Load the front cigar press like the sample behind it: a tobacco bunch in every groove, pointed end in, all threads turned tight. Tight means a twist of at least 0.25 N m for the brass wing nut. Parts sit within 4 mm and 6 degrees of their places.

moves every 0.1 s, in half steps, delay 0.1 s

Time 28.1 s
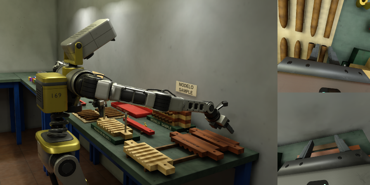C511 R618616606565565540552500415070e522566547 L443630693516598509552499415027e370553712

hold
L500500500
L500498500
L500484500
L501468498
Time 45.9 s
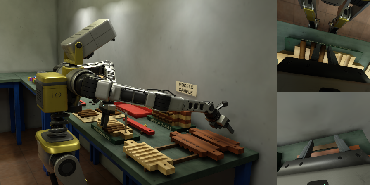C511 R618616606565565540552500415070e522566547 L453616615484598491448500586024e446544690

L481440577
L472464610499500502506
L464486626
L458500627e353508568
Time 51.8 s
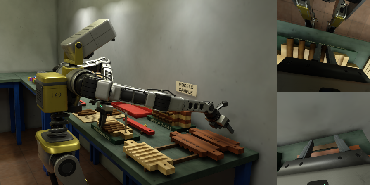C511 R618616606565565540552500415070e522566547 L449622622484598490448500585017e443543694

L500500500500500500507
hold
hold
hold
L500492500
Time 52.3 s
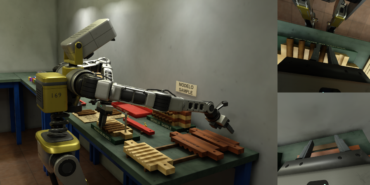C511 R618616606565565540552500415070e522566547 L449622622484598490448500585024e443543694

L500476500
L502466504
L503468509
L513476531
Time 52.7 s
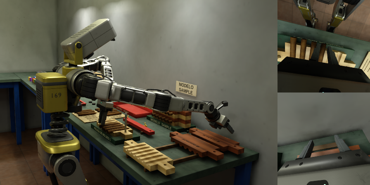C511 R618616606565565540552500415070e522566547 L449615624484598490448500585024e441540695

L529484564
L541490592500500500506
L547496608
L543500617e432502538
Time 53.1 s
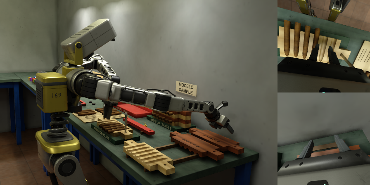C511 R618616606565565540552500415070e522566547 L458613642484598490448500585030e428540705

L529504623e431500532
L512506626
L495510626
L479514624
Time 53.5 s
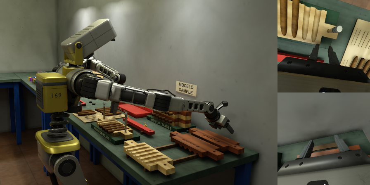C511 R618616606565565540552500415070e522566547 L461614669484598490448500585030e411541712

L466514622
L457514618e419510512
L449516615e423506505
L448518610
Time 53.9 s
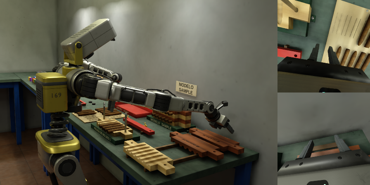C511 R618616606565565540552500415070e522566547 L452618696484598490448500585030e393544715

L446516602
L453512582
L468510556
L484506530
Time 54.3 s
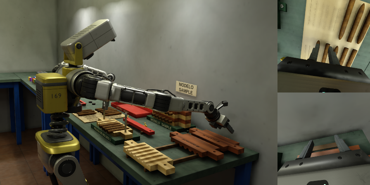C511 R618616606565565540552500415070e522566547 L442621714484598490448500585030e382547714

L495502511
hold
hold
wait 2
L501516498
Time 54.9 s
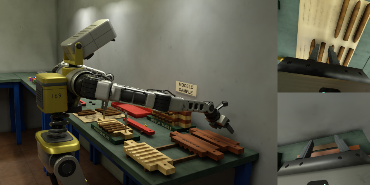C511 R618616606565565540552500415070e522566547 L441621716484598490448500585030e381548714

L501534498
L500542500
L500538500
L500522500
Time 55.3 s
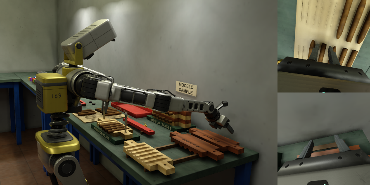C511 R618616606565565540552500415070e522566547 L441628715483598490448500585030e383550715

L500506500500500500485
L500500500
hold
hold
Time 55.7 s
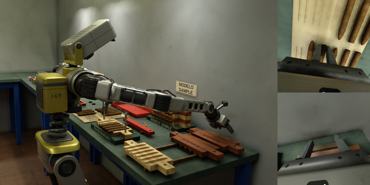C511 R618616606565565540552500415070e522566547 L441630715484598490448500585017e383550715

L500498500
L500484500
L500470497
L499464492e494482498
L501462481e494482498
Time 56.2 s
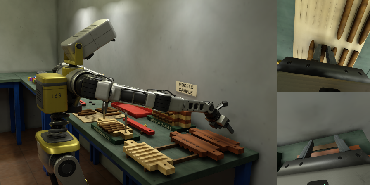C511 R618616606565565540552500415070e522566547 L441626715484598490448500585017e382548715

L503454453
L504446427
L502440409
L505436399
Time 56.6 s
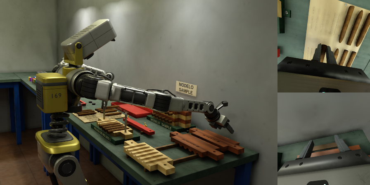C511 R618616606565565540552500415070e522566547 L442615703484598490448500585017e381545714

L505436394
L504438393
L504438393e543460498
L505440391
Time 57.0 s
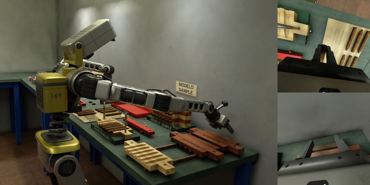C511 R618616606565565540552500415070e522566547 L442601679484598491448499585017e387538714

L507444388
L507454385
L506470380e592448474
L506492380e602452462
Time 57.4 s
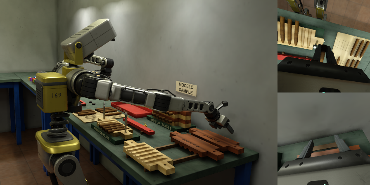C511 R618616606565565540552500415070e522566547 L443589651484598491448499585017e405528710

L507530392e606476459
L505568409e606502459
L504596435e594528466
L503608461e574546474
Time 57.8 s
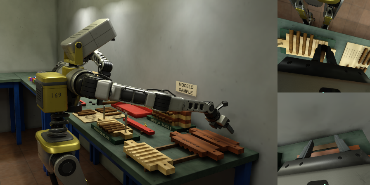C511 R618616606565565540552500415070e522566547 L444602632483598491448499585017e427527701

L502598480
L503580492
L501556498
L501536498
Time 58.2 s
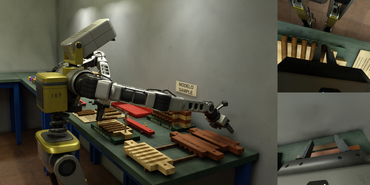C511 R618616606565565540552500415070e522566547 L444618629483598490448499585017e436537699

L501518498
L500506500
hold
hold
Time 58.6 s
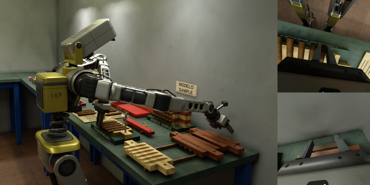C511 R618616606565565540552500415070e522566547 L444622629484598490448500585017e436538698

L500500500500500500507
hold
hold
hold
L500492500
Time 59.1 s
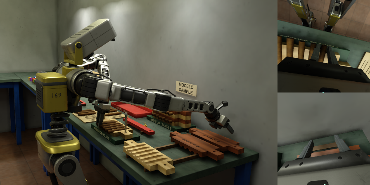C511 R618616606565565540552500415070e522566547 L444622629484598490448500585024e436538698

L500476500
L497460508
L496452519
L490456546
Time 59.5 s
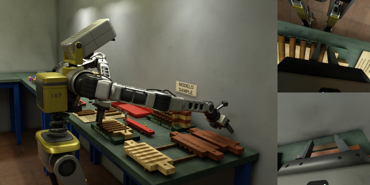C511 R618616606565565540552500415070e522566547 L444615631484598490448500585024e432534701

L481468584e394486551
L472484610500500500506e365500554
L467496618
L459504618
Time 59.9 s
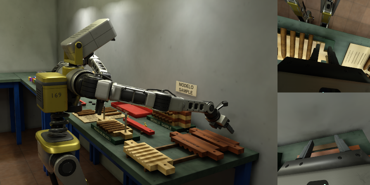C511 R618616606565565540552500415070e522566547 L439610650484598490448501585030e403534712

L450510614
L441516610
L431522606
L426526602
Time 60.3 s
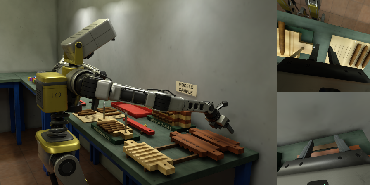C511 R618616606565565540552500415070e522566547 L428612674484598489448501585030e370546712

L421528599
L422528592
L425528584
L436524568
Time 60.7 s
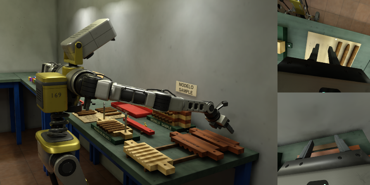C511 R618616606565565540552500415070e522566547 L411618695485598489448501585030e346558700

L454518546
L475510526
L489504512
hold
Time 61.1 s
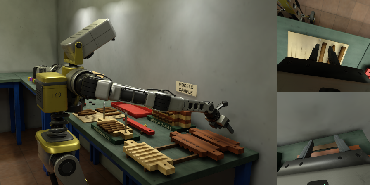C511 R618616606565565540552500415070e522566547 L403621703484598490448500585030e341560695

hold
hold
hold
L501518498
L501534498
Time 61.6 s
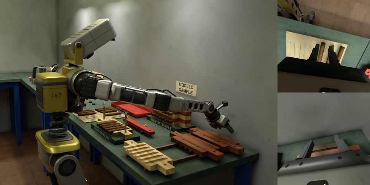C511 R618616606565565540552500415070e522566547 L403623704484598490448500585030e341559696

L500540500
L500538500
L500522500
L500506500500500500485
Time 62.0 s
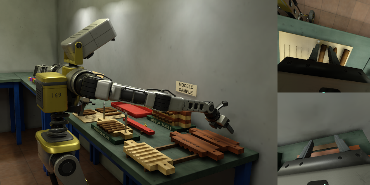C511 R618616606565565540552500415070e522566547 L403630704484598490448500585030e343558697

L500500500
hold
hold
L500498500
L500484500
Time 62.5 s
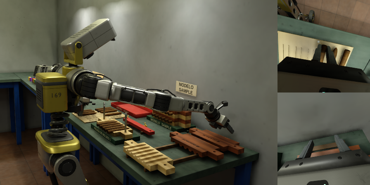C511 R618616606565565540552500415070e522566547 L403630704484598490448500585017e343558697

L503466500
L516446501
L532434503
L554444503
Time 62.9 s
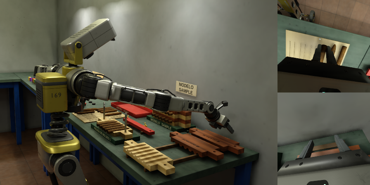C511 R618616606565565540552500415070e522566547 L406619704484598490448500585017e344557698

L570458498
L572456467
L565446435
L553440413
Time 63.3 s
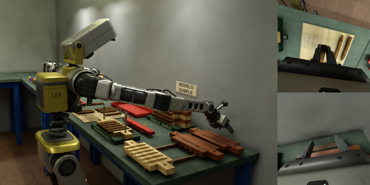C511 R618616606565565540552500415070e522566547 L421608697483598490448500585017e358551708

L543438403
L536438399
L533438396
L532442395e590440511
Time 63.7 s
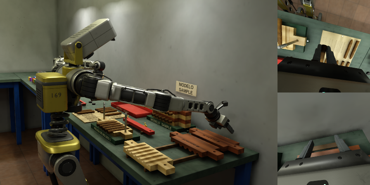C511 R618616606565565540552500415070e522566547 L430594675483598491448499585017e375542713

L529450391e599430501
L530470387e612432490
L533494386
L530536401
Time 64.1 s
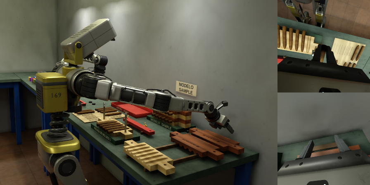C511 R618616606565565540552500415070e522566547 L437588647483598491448499585017e400528711

L523574421
L515602447e594528480
L510614468e574544485
L504602483
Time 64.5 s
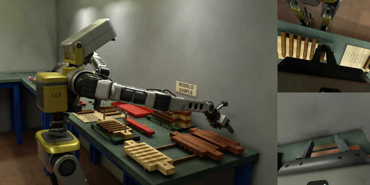C511 R618616606565565540552500415070e522565547 L440611637483598491448499585017e422532706

L502580494
L501556498
L500538500
L502520501
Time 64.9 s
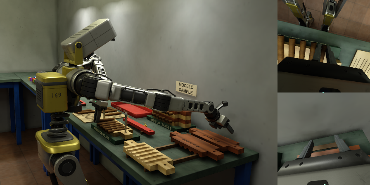C511 R618616606565565540552500415070e522566547 L440621636483598490448500585017e427541705

hold
hold
R500516500 L500500500500500500507
R500532500 L500496500
